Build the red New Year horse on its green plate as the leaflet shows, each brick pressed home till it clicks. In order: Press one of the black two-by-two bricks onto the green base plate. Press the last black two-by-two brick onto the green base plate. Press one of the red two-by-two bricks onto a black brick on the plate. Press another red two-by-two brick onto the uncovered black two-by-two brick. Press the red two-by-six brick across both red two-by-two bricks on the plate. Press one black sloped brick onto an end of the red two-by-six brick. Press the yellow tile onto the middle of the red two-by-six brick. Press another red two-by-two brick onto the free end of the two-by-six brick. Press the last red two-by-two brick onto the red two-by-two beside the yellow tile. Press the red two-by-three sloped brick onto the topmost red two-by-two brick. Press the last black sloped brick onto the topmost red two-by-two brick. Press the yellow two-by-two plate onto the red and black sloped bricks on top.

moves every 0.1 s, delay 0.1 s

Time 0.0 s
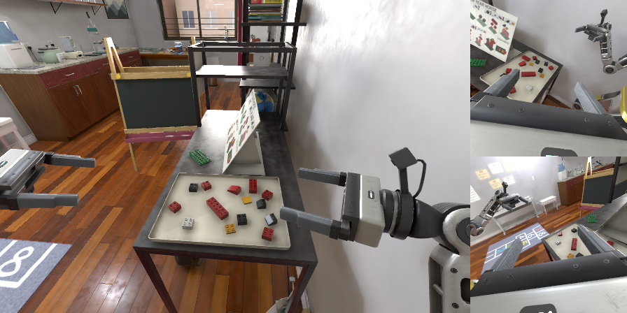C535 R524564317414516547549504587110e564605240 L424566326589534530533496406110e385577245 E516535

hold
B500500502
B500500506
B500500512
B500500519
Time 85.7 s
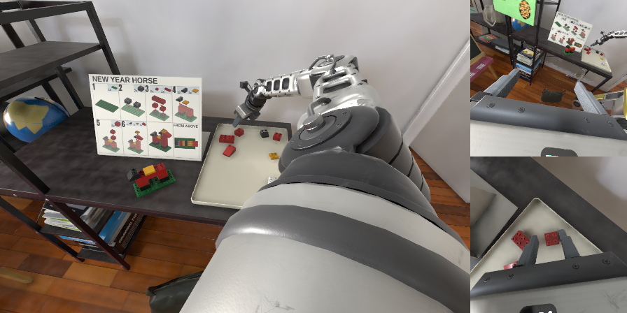C543 R501618432462585537570500572041e548541352 L390564179490534594599496512110e461575124 E438543

hold
hold
R500500499
hold
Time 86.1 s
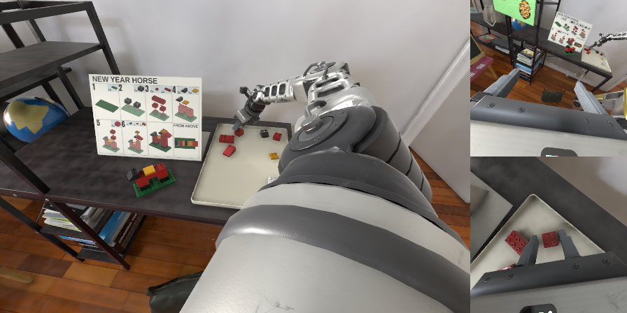C543 R501622432462585537570500571041e546543352 L390564179490534594599496512110e461575124 E438543

R500502500
R500509500
R500516499e492506502
R499517499
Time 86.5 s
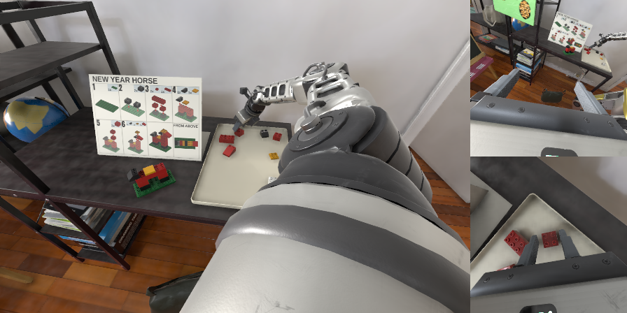C543 R501623432462585537570500571041e546544352 L390564179490534594599496512110e461575124 E438543

R500511501
R500507500
hold
hold
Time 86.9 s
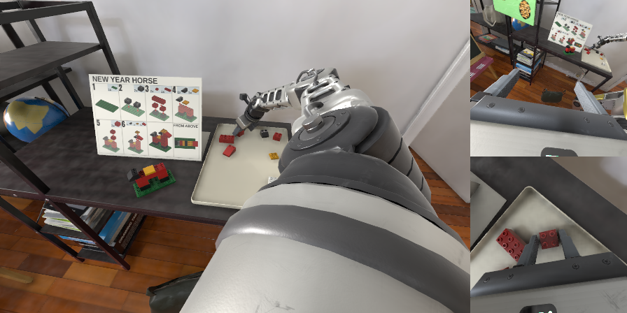C543 R501628432462585537570500571041e543546353 L390564179490534594599496512110e461575124 E438543

hold
R501500500500499500460
R501500500500499500460
R500500500500500500469
hold
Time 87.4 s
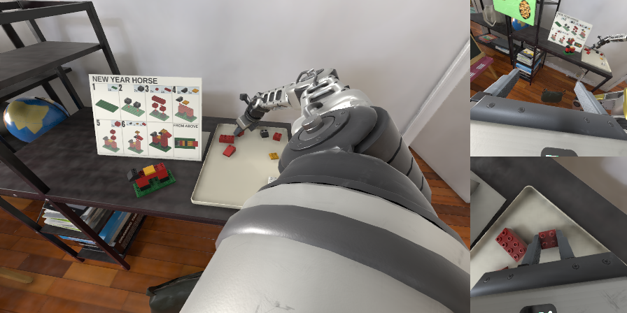C543 R501628432462585537569500572030e543546353 L390564179490534594599496512110e461575124 E438543

R499496500
R500490500
R499480497500499500500
R497471493500497500500
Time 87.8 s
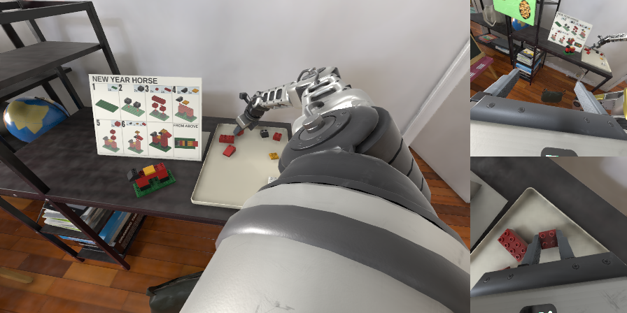C543 R501627432462585537570500572030e544545353 L390564179490534594599496512110e461575124 E438543

R492468485500493500500
R484471473499488500500
R476477460499483500500
R469482450500478500500
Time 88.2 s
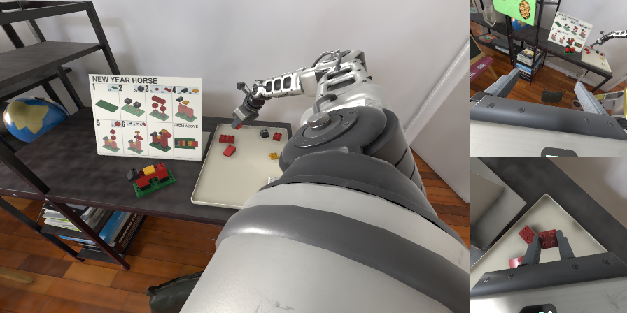C543 R497614426459585533562500579030e552536351 L390564179490534594599496512110e461575124 E438543

R464485445500475500500
R461488444499473500500
R458490446499472501500
R454492449499472501500
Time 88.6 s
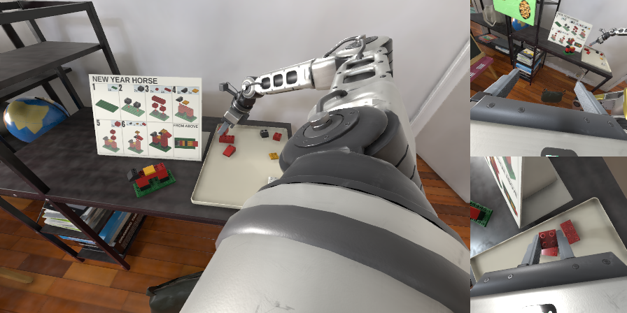C543 R483607403451585517531499595030e558531348 L390564179490534594599496512110e461575124 E438543

R451495451499472500500
R449497454500472500500
R447498458500473500500
R446500463500473501500e460520512
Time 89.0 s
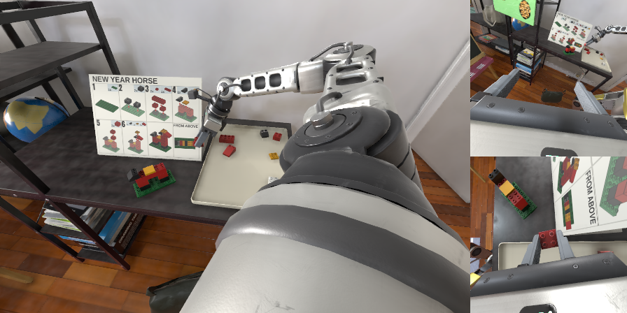C543 R463605382448585495490500599030e551536351 L390564179490534594599496512110e461575124 E438543

R449503468500475501500e455520510
R454504474500479500500e457518506
R466508480500484500500
R477511487500489500500
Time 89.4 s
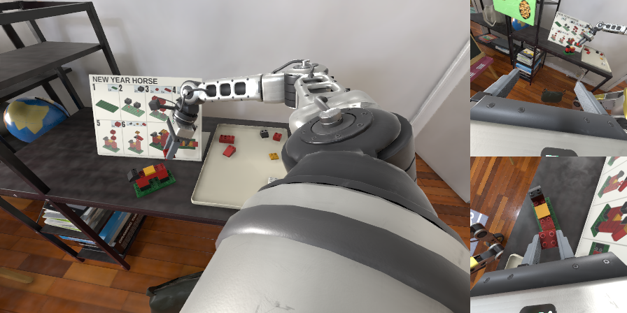C543 R441606368453585476455500589030e533545355 L390564179490534594599496512110e461575124 E438543

R488512493500494500500
R495510498
R499505500
R500502500
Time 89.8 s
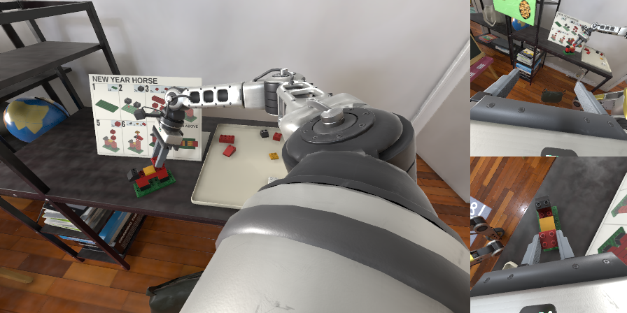C543 R435610364456585471445500584030e525548355 L390564179490534594599496512110e461575124 E438543

hold
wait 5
R500501500
R500502500
R499503500
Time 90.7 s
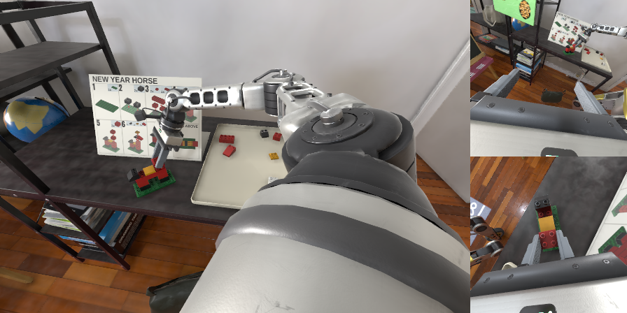C543 R435611364456585472446500584030e525549355 L390564179490534594599496512110e461575124 E438543

R499503499
R500504499
R500504500
R500504501
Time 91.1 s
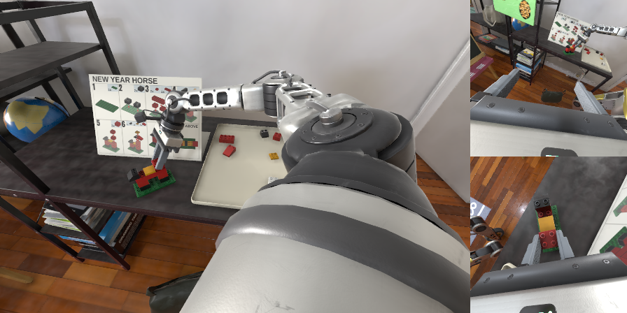C543 R434612364456585471445500584030e525549355 L390564179490534594599496512110e461575124 E438543

R500504500
R500506500
R500508500
R500509500499500499500
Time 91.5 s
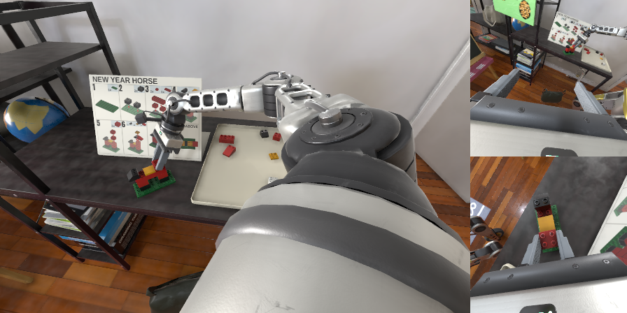C543 R434613364455585471446500584030e524550355 L390564179490534594599496512110e461575124 E438543

R500509500
R500509500
hold
hold
R500505500500500499510
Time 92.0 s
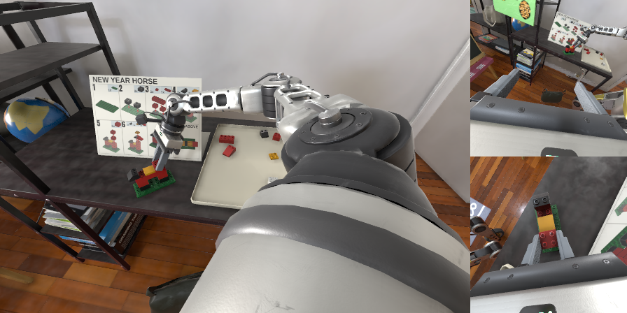C543 R434614364455585471446500584030e524550355 L390564180490533594599496512110e460575124 E438543

R500501500500500500514
R500499500
R500495500
R500491500
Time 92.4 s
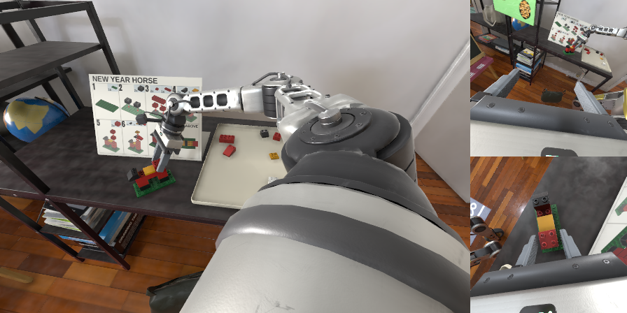C543 R434614364455585471446500584044e524550355 L390564179490534594599496512110e461575124 E438543

R501484501
R505474503500503500500
R509469506500507500500
R519475512500515500500
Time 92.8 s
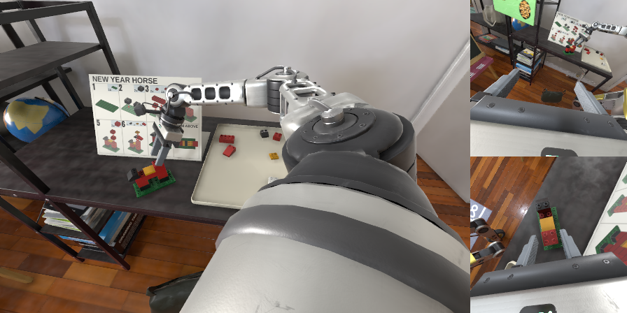C543 R436605365454585473448500586044e527547355 L390564179490534594599496512110e461575124 E438543

R529484518500522500496
R539493524500529499500
R545499528500533499500
R548503530500535500500
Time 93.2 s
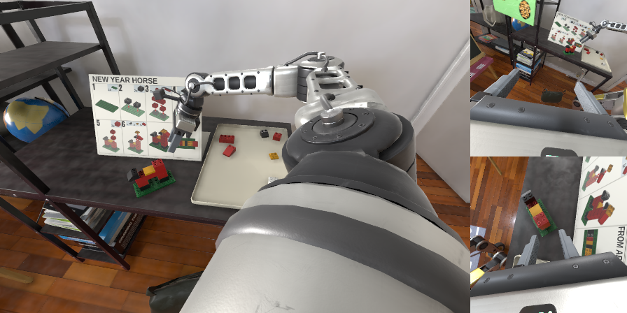C543 R449599373448585491482500598040e541540354 L390564179490534594599496512110e461575124 E438543

R549505530500535500500
R550506530499535500500
R551506530499535500500
R552507530500536500500
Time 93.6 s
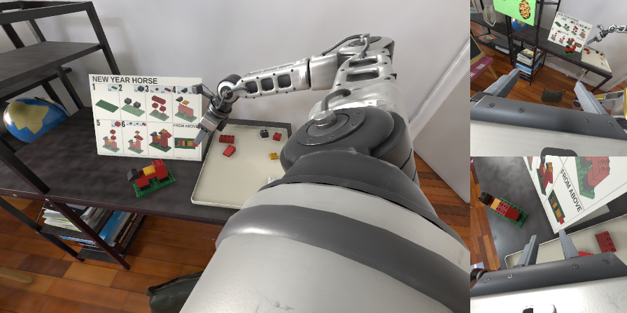C543 R470601386450585517533500594040e557531348 L390564179490534594599496512110e461575124 E438543

R552507530500536500500
R553507530500535500500e514492490
R554507530500536500500
R554507529500536500500
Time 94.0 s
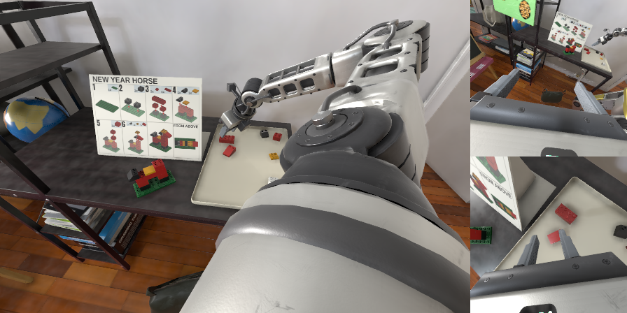C543 R493604399465585540576500565040e565525343 L390564179490534594599496512110e461575124 E438543

R555508528499536499500
R554508528500536500500
R555508527500536500500
R555509526500536500500
